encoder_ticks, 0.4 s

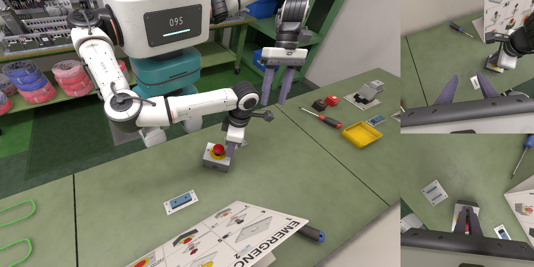R joints 74 7 -82 79 -108 93 30, 469 16 90, 1 0 -100, 65 -76 1, 8. L joints 130 55 -124 120 -79 59 37, 462 187 251, 30 -23 -92, -40 -91 10, 58. Torso joints 379. Base. Camera 709 -307 638, -52 39 -76, 57 82 3
2886,2128,1120,2948,824,3106,2384,8,3524,2669,638,3411,1146,2715,2469,58,379,0,0,2048

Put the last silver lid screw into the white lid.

2882,2128,1117,2945,821,3101,2383,0,3524,2669,638,3411,1146,2715,2469,58,379,0,0,2048
